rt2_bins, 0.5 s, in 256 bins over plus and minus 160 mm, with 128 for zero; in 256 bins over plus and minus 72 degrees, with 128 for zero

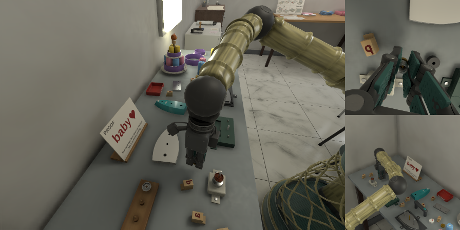R 802 -145 864, 0 0 -100, -58 -82 0, 14. Camera 921 113 1279, -14 -75 -65, -98 20 -2

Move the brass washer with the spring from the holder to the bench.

0 129 126 97 128 128 128 255
